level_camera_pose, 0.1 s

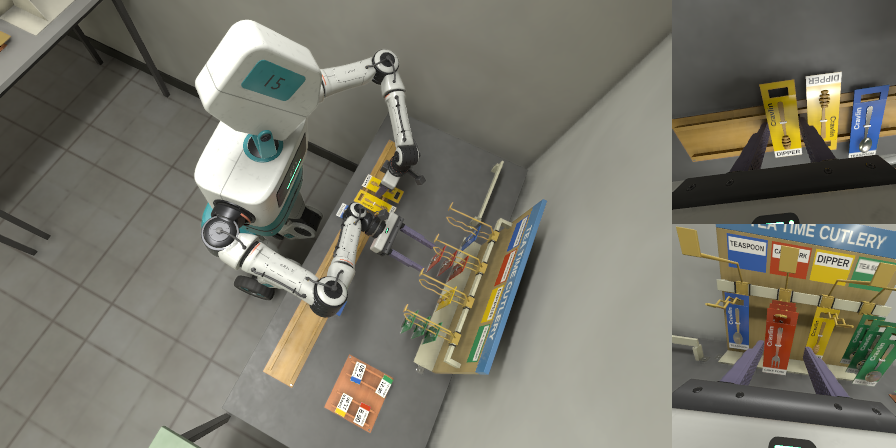R 340 1148 332, 87 21 -44, -45 0 -89, 73. L 242 1285 637, -12 99 7, -46 0 -89, 55. Base. Camera 1311, 5 93 35, 100 -5 0
R585787333587521456455500411073 L560821409488599507454500411055 B500500500

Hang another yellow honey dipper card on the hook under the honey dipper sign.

R575787328585529456454500411073 L561817407492600505454500411052
